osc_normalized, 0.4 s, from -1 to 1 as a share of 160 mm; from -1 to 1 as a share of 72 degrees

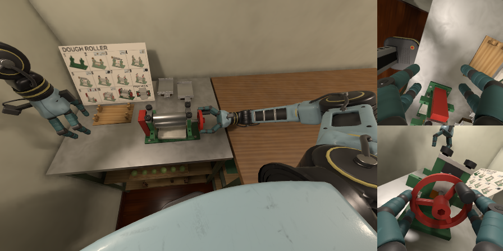R 427 -202 80, 26 97 -1, 86 -23 45, 88, tips 19 -50 131, 19 54 131, -19 55 131, -19 -51 132. L 471 235 213, 0 0 -100, 99 12 0, 65, tips 18 41 131, 19 -41 131, -19 -41 131, -19 41 131. Base. Head -20 56. Camera 120 -25 561, 52 -19 -83, -34 -94 0

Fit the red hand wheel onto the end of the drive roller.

[0.006, 0.032, 0.000, 0.000, 0.000, 0.000, -0.30, 0.000, 0.000, 0.000, 0.000, 0.000, 0.000, 0.000, 0.000, 0.006, 0.000, 0.000, 0.000, 0.000, 0.000, 0.000, 0.000, 0.000, 0.000, -0.17, 0.000, 0.000, 0.000, 0.000, 0.000, 0.000, 0.000, 0.000, 0.000, 0.000, 0.000, 0.000, 0.000, 0.000, 0.000, 0.000, 0.000]
